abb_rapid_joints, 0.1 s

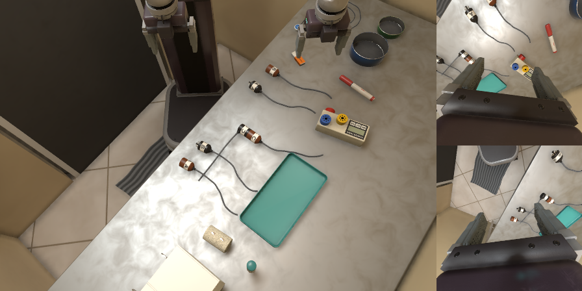R joints -41 30 3 112 0 34 41, 344 63 320, 0 0 -100, 0 100 0, 94. L joints 43 27 22 103 0 27 -41, 334 442 267, 0 0 -100, -3 100 0, 94. Torso joints 896. Camera 932 230 975, -42 -7 -91, 0 100 -8
T_ROB_R: MoveAbsJ [-41.5,30.5,3.1,112.2,0.0,34.2,41.5], vmax, fine, tool0;
T_ROB_R: g_MoveTo 94.0;
T_ROB_L: MoveAbsJ [42.7,27.3,22.3,103.4,0.0,26.8,-41.0], vmax, fine, tool0;
T_ROB_L: g_MoveTo 94.0;
Set_torso [895.8];

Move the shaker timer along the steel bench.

T_ROB_R: MoveAbsJ [-41.5,30.6,3.1,112.1,0.0,34.3,41.5], vmax, fine, tool0;
T_ROB_L: MoveAbsJ [42.9,32.4,22.7,98.9,0.9,23.9,-33.6], vmax, fine, tool0;
T_ROB_L: g_MoveTo 90.0;
